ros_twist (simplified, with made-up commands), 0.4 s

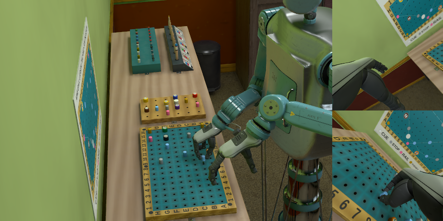R 360 -118 59, 6 -1 -100, 98 -17 6, 3, tips 15 33 124, 16 58 126, 7 45 63. L 416 344 328, 0 0 -100, -100 0 0, 96, tips 15 12 123, 21 -106 124, 4 -106 125. Base. Camera 815 1382 1189, -18 -84 -51, -97 25 -6

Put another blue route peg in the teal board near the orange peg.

right_twist: {linear: {x: 0.000, y: 0.000, z: -0.008}, angular: {x: 0.00, y: 0.00, z: 0.00}}
right_gripper: {position: 0.000}
right_thumb: {thumb_x: 0.000, thumb_y: 0.000, thumb_z: 0.000}
right_index: {index_x: 0.000, index_y: 0.000, index_z: 0.000}
right_middle: {middle_x: 0.000, middle_y: 0.000, middle_z: 0.000}
left_twist: {linear: {x: 0.000, y: 0.000, z: 0.000}, angular: {x: 0.00, y: 0.00, z: 0.00}}
left_gripper: {position: 0.096}
left_thumb: {thumb_x: 0.000, thumb_y: 0.000, thumb_z: 0.000}
left_index: {index_x: 0.000, index_y: 0.000, index_z: 0.000}
left_middle: {middle_x: 0.000, middle_y: 0.000, middle_z: 0.000}
cmd_vel: {linear: {x: 0.000, y: 0.000}, angular: {z: 0.000}}
